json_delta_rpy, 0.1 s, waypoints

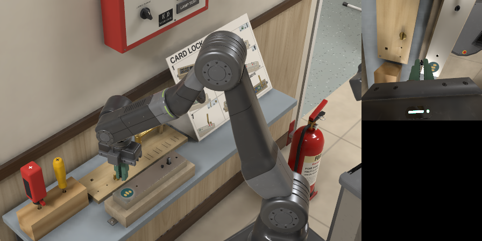R 455 244 106, 1 0 -100, -87 -50 -1, 8. Base. Camera -528 786 1204, 62 -47 -63, -60 -80 1

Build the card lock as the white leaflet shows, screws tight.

{"arm": {"position": {"x": -31.6, "y": -25.3, "z": 1.1}, "rotation": {"roll": -0.3, "pitch": 0.3, "yaw": 0.0}, "grip": 0.00}, "base": {"forward": 0.1, "left": 0.4, "turn_left": 0.0}}
